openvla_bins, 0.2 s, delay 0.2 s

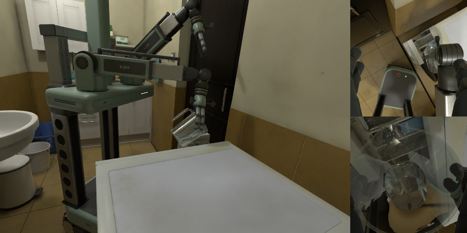R 98 43 838, -17 98 2, 17 5 -98, 115, tips 0 -70 146, 12 67 149, -12 59 148. L 156 -351 928, 26 96 13, -13 17 -98, 126, tips 0 75 145, 12 -74 147, -12 -74 147. Camera 350, 7 -95 -29

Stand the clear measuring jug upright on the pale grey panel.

128 128 128 128 128 128 203 128 128 128 128 128 128 128 128 128 128 128 128 128 128 128 255 128 128 128 128 128 128 128 128 128
